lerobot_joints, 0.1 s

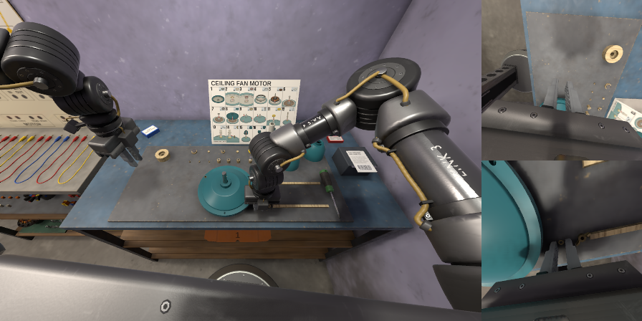R joints 100 -1 -119 116 -59 -3 18, 381 -35 24, 0 0 -100, 10 -100 0, 16. L joints 132 54 -124 128 -76 19 65, 413 364 208, 1 0 -100, 100 -8 1, 15. Torso joints 696. Base. Head 6 50. Camera 127 8 587, 64 6 -77, 10 -100 0
{"right_j1.pos": 99.7, "right_j2.pos": -1.2, "right_j3.pos": -119.2, "right_j4.pos": 116.2, "right_j5.pos": -59.4, "right_j6.pos": -3.5, "right_j7.pos": 18.2, "right_grip.pos": 15, "left_j1.pos": 132.0, "left_j2.pos": 53.5, "left_j3.pos": -124.4, "left_j4.pos": 128.0, "left_j5.pos": -76.1, "left_j6.pos": 18.8, "left_j7.pos": 64.9, "left_grip.pos": 13, "t1.pos": 695.6, "forward.pos": 0.0, "left.pos": 0.0, "turn_left.pos": 0.0, "pan.pos": 5.7, "tilt.pos": 49.9}

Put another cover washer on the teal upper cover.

{"right_j1.pos": 99.6, "right_j2.pos": -1.2, "right_j3.pos": -119.3, "right_j4.pos": 116.0, "right_j5.pos": -59.3, "right_j6.pos": -3.5, "right_j7.pos": 18.0, "right_grip.pos": 8, "left_j1.pos": 132.0, "left_j2.pos": 53.5, "left_j3.pos": -124.4, "left_j4.pos": 127.9, "left_j5.pos": -76.1, "left_j6.pos": 18.8, "left_j7.pos": 64.8, "left_grip.pos": 13, "t1.pos": 695.4, "forward.pos": -0.1, "left.pos": 0.0, "turn_left.pos": 0.0, "pan.pos": 5.6, "tilt.pos": 49.9}
